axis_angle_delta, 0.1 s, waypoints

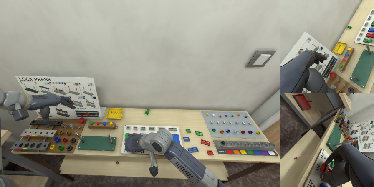R 364 50 840, 30 1 -95, -1 100 1, 13, tips 15 27 124, 15 65 125, 6 45 63, -10 43 56, -22 42 51. L 408 367 1044, 0 0 -100, -87 50 0, 96, tips 15 12 123, 21 -106 124, 4 -106 125, -13 -107 122, -28 -104 102. Base. Camera 114 5 1481, 71 3 -70, 5 -100 0

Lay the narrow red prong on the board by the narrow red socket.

right position: 0.0 0.0 0.0; rotation: -0.34 -0.16 0.93 0.7; gripper: 0.0; thumb: 0.1 1.4 -0.4; index: 0.2 -1.4 -0.4; middle: 0.0 0.0 0.0; ring: 0.0 0.0 0.0; little: 0.1 -0.1 0.0
left position: 0.0 -0.1 0.0; rotation: 1.00 0.04 -0.01 0.1
base: 0.0 0.0 0.0
